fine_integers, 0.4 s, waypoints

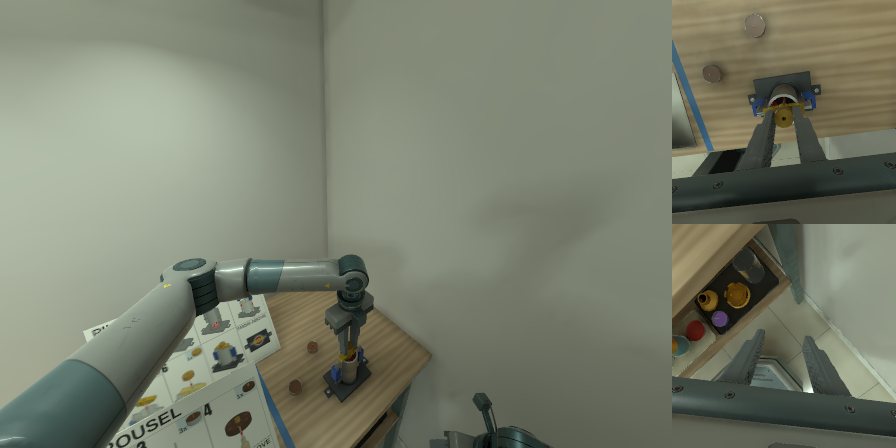R 407 -259 782, 33 16 -93, -11 -97 -21, 56. L 560 -7 948, -1 0 -100, 67 -74 -1, 26. Base. Camera 147 3 1546, 89 5 -45, 6 -100 0
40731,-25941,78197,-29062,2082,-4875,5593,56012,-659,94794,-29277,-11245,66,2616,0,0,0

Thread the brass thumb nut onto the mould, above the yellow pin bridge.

40719,-25936,78206,-29063,2079,-4891,5594,55964,-689,93930,-29285,-11251,57,43,-2,-8,-3
